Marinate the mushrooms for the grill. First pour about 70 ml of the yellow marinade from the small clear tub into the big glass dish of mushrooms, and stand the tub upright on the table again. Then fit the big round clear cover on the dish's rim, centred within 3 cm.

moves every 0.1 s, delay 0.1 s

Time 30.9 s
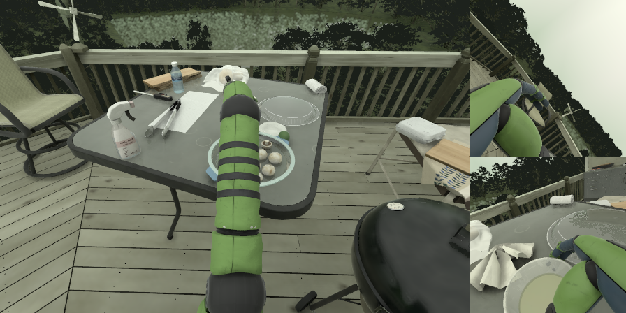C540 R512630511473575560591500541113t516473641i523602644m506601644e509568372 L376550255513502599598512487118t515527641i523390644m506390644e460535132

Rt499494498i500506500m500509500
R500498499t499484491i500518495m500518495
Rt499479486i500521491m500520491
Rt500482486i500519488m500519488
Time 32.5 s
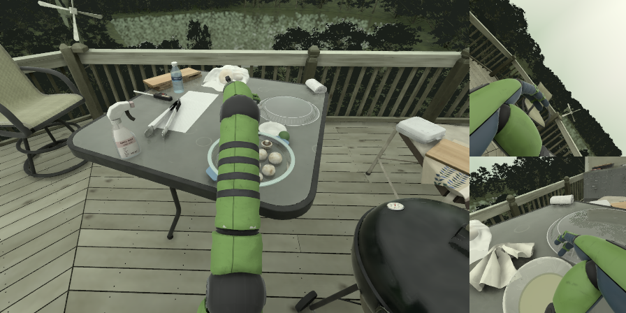C540 R512630511473575560591500541118t515450625i526651621m504638635e509568372 L376550255513502599598512487118t515527641i523390644m506390644e460535132

Ri500504497m500504499
Ri501504497m500504499
Ri500504497m500504499
Ri500503498m500504500
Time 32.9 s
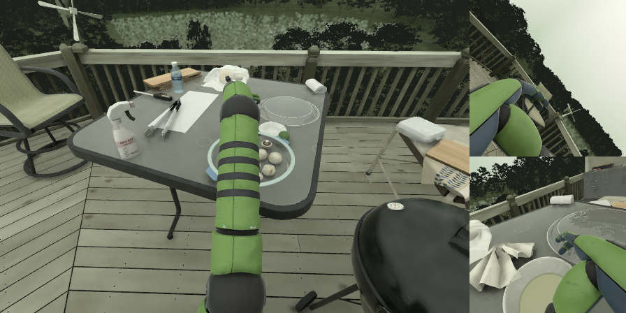C540 R512630511473575560591500541118t515450625i527656617m504644634e509568372 L376550255513502599598512487118t515527641i523390644m506390644e460535132

Ri500503497m500504499
R501497498i501503497m500504499
Rm500504499
Ri500502499m500504499
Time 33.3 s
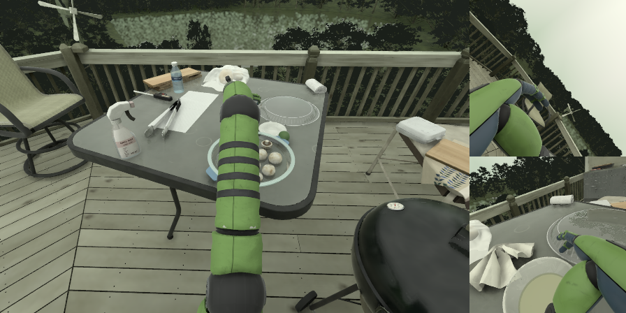C540 R512630511473575560591500541118t515450625i527660614m504649633e509568372 L376550255513502599598512487118t515527641i523390644m506390644e460535132

Ri500502499m500504499
Ri500501499m500504498
Rm500504498
R500496497m500506497
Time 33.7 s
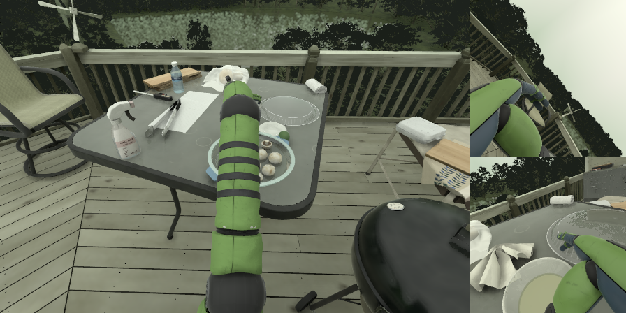C540 R512630511473575560591500541118t515450625i527662612m504655631e509568372 L376550255513502599598512487118t515527641i523390644m506390644e460535132

R501488495m500505498
R503478493m500505497
R505466490m500505497
R509460488500501501500m500505497
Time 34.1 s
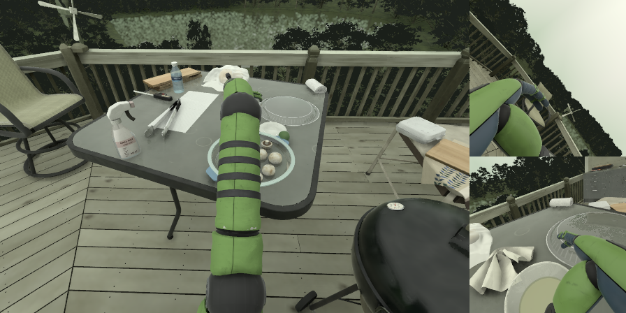C540 R512626509473575560591500541118t515450625i527662612m504662628e509566371 L376550255513502599598512487118t515527641i523390644m506390644e460535132

R518459487499504503500m500505497
R530467489498509505500m500504497
R542482493497513508500m500505496
R548495496497515509500m500505496
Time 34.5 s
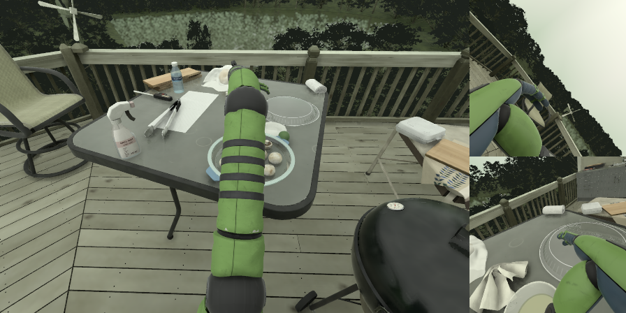C540 R520613506474575561594505534118t515450625i527663612m504668623e512561366 L376550255513502599598512487118t515527641i523390644m506390644e460535132

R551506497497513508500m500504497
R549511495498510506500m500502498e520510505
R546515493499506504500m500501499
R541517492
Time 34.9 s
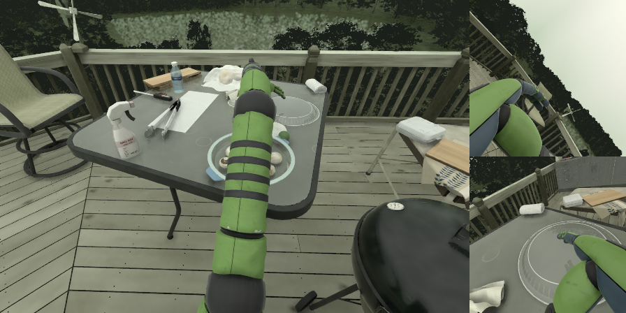C540 R537615504476575562597515519118t515450625i527663612m504673619e518564368 L376550255513502599598512487118t515527641i523390644m506390644e460535132

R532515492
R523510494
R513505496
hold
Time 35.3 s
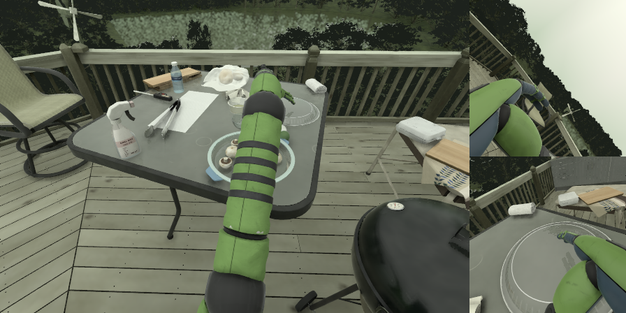C540 R548620502476574563597516518118t515450625i527663612m504674619e523564367 L376550255513502599598512487118t515527641i523390644m506390644e460535132

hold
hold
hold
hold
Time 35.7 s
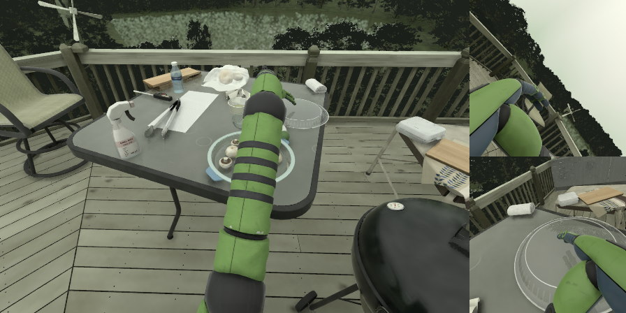C540 R549621502476574563597516518118t515450625i527663612m504674619e524564367 L376550255513502599598512487118t515527641i523390644m506390644e460535132

hold
R506499495500501500500
R514499491500502500500
R524499485500504500500
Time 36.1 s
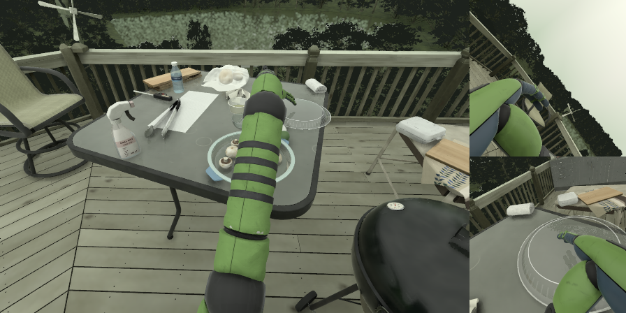C540 R550621502477574563597516517118t515450625i527663612m504674619e524564367 L376550255513502599598512487118t515527641i523390644m506390644e460535132

R529499482500504500500
R528504482500504500500
R523509485500503500500
R514516490
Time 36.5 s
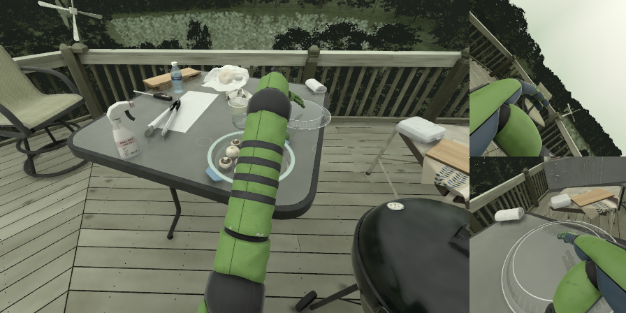C540 R560622496480574564598516513118t515450625i527663612m504674619e526561364 L376550254513502599598512487118t515527641i523390644m506390644e460535132

R507518494
R508514494
R514508491
R521504486m496499501
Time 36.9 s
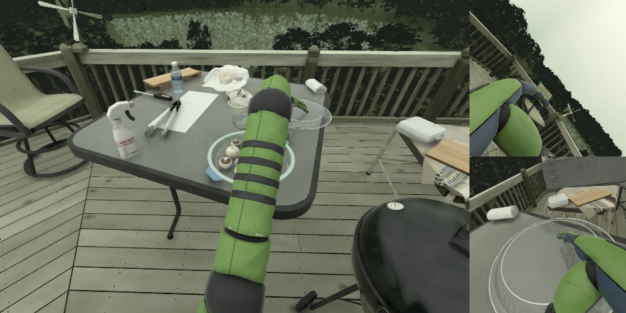C540 R564627494481574564598515512118t515450625i527663612m507675618e526560364 L376550255513502599598512487118t515527641i523390644m506390644e460535132

R526502483m492498502
R526501483m489496504
R522500485m487496505e514495491
R515492489m487495505
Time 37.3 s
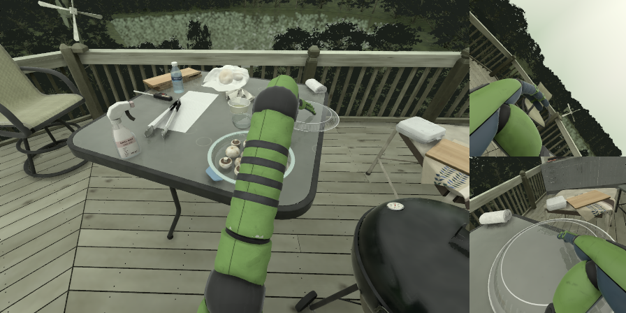C540 R572627489482575564598514512118t515450625i527663612m505674618e529558361 L376550255513502599598512487118t515527641i523390644m506390644e460535132

R510482493m488495505
R507472496m492496503
R505468497m503500499
R504475497m510503496
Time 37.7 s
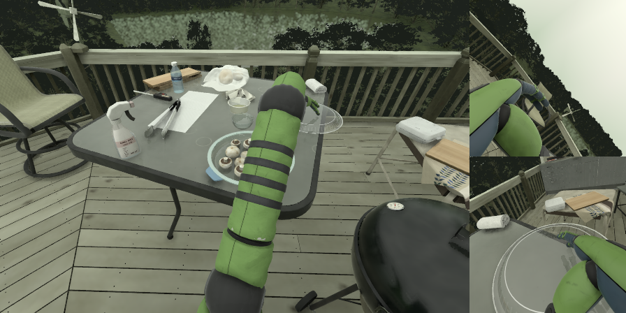C540 R576621487481575564598515512118t515450625i527663612m493669623e532556358 L376550255513502599598512487118t515527641i523390644m506390644e460535132

Rm509504496
hold
Rm502502499
hold
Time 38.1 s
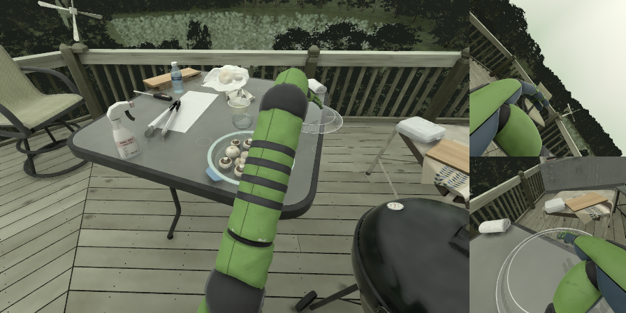C540 R577617486480575564598516512118t515450625i527663612m503673619e532555357 L376550255513502599598512487118t515527641i523390644m506390644e460535132

hold
hold
R499498499
hold
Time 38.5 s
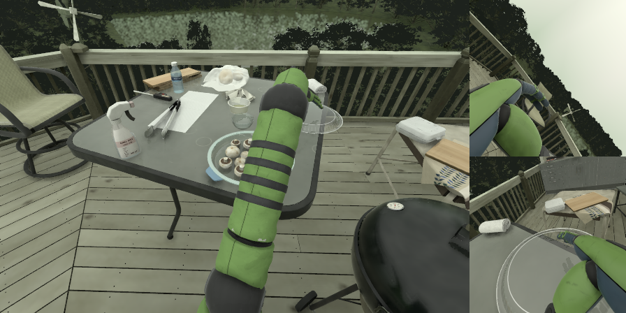C540 R577617486480574564598516512118t515450625i527663612m504674619e532555357 L376550255513502599598512487118t515527641i523390644m506390644e460535132

hold
hold
R507497493500501503500t500501502i497470523m501477517
R516496487501502506500t500506507i496447532m502428525
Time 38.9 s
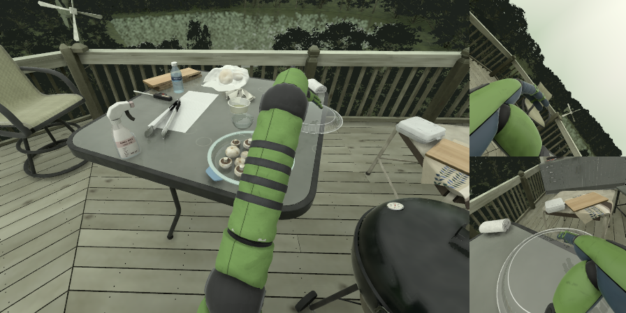C540 R576617486480574564598516512118t515450625i527661613m504673620e532555357 L376550255513502599598512487118t515527641i523390644m506390644e460535132

R529494478501504511500t500510509i497451524m502431519
R539492471501505515500t500512509i499471509
R546490465501506518500t500513508i500487502
R550490462501506519500t500509505i500490500m500492500
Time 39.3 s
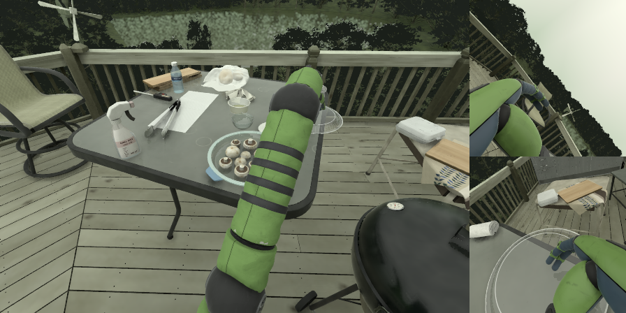C540 R587615479473571566595530507118t516464637i523605644m506600644e537554353 L376550255513502599598512487118t515527641i523390644m506390644e460535132

R551490461501507519500t499508504i500489500m500488500
R551490461501507520500t499510503i500489500m500488500e525504488
R551490461502507520500t500513503i500488500m500488500e523507493
R550491462502506520500t500510501i500488500m500488500e522512497
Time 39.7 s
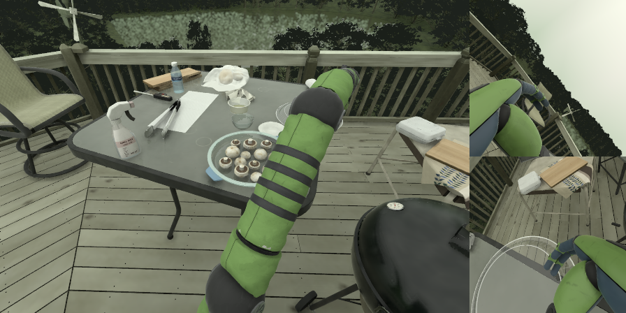C540 R604611465463562570586552499097t515477642i523591644m506587644e547554347 L376550255513502599598512487118t515527641i523390644m506390644e460535132

R545494466502506520500t500507503i500488500m500488500e523516500
R539500470502506520500t500511501i500488500m500488500e524520502
R529507477502507520500t500509500i500488500m500488500e523520503
R521514483501507521500t500512499i500487500m500494500e522523504
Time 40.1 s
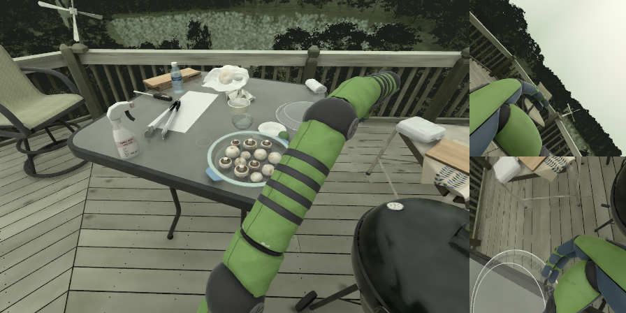C540 R620610454455550574570571495070t515488645i523575644m506571644e555559347 L376550255513502599598512487118t515527641i523390644m506390644e460535132

R511521491501507521500t500509500i500494500m500495500e518522506
R505527496501507521500t500508501i500495500e515522508
R500531500502507520500t500510502e512521508
R498532500502507520500t500512502e513520506
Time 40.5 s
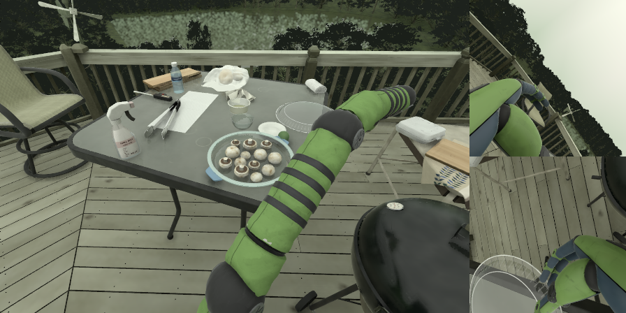C540 R624617451451536579548587490050t515500645i523565644m506564644e562567349 L376550255513502599598512487118t515527641i523390644m506390644e460535132

R498532500502507520500t500512501e514521504
R498531500501507520500t500511501e513521505
R498530500501506519500t500501500i499498499m500499499e512522506
R498527501501506518500t500511501i499491497m500495498e510520505
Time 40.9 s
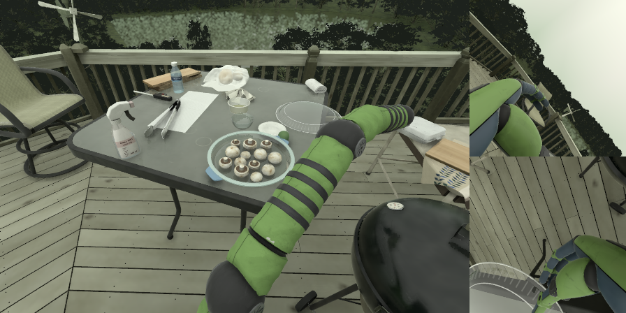C540 R623628452451522584524596489034t515514647i523563644m506564644e566574351 L376550255513502599598512487118t515527641i523390644m506390644e460535132

R498522500501505514500t499504500i500501500m500499500
R498515499501504510500m500501501
R499508499501502506500t500499499
Ri500501500
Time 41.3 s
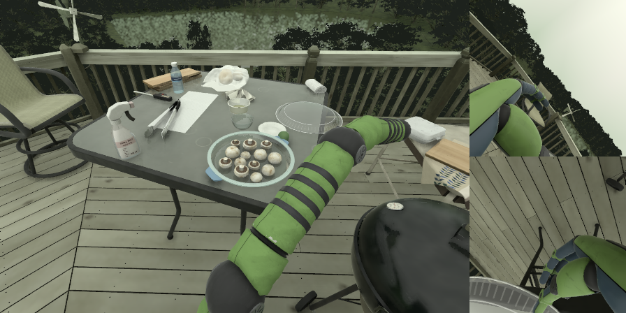C540 R623636452453513587507599489030t515518647i523563644m506563644e569580352 L376550255513502599598512487118t515527641i523390644m506390644e460535132

Rm500501500
hold
Rt500499500
hold
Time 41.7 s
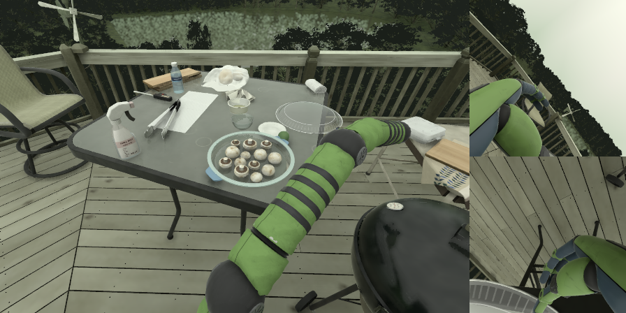C540 R623636452453512587505599490029t515519647i523563643m506564644e570581352 L376550255513502599598512487118t515527641i523390644m506390644e460535132

hold
hold
R498499500
hold
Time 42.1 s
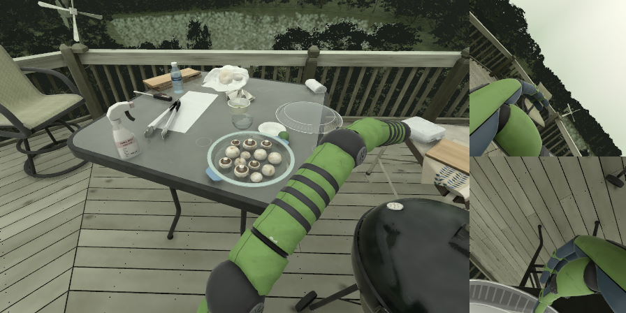C540 R623636452453512587506599490030t515518647i523563643m506564644e570581352 L376550255513502599598512487118t515527641i523390644m506390644e460535132

hold
R499498499
hold
hold
